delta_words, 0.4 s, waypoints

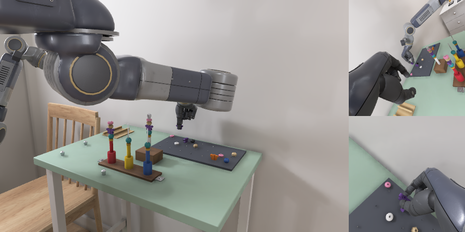R 31 309 1010, -12 99 8, 28 -4 96, 0, tips 15 36 124, 16 55 126, 6 44 67, -10 40 59, -21 40 53. L -341 149 901, 44 90 4, -90 44 -8, 14, tips 15 -27 125, 15 -68 126, 6 -44 74, -10 -40 66, -22 -39 60. Base. Camera 391, 1 26 97, 100 -2 0

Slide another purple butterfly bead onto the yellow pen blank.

R left 52 up 75 near 76 tipnear 1 cw 1t501512496i502488496m500501497r499502498l500501499 L right 0 tipaway 0 close 1t500500500i500500500m500501500r500500500l500500500
